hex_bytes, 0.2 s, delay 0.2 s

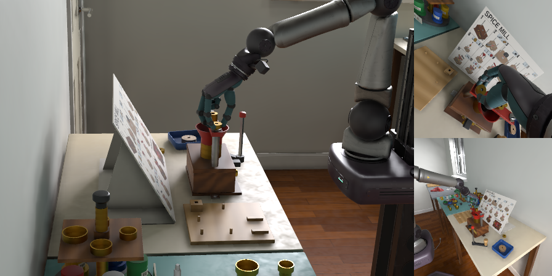R 51 601 1704, 1 100 0, -97 1 -26, 18, tips 13 31 123, 28 61 125, 9 66 125, -10 40 63, -21 40 57. Base. Camera 801, 1 35 94, 100 -4 0

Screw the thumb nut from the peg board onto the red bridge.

7FB7FF7FE7F97F5BDCF7B7E375D8A781384C83780E87284E8017FF7DF80A80E7EC800800800
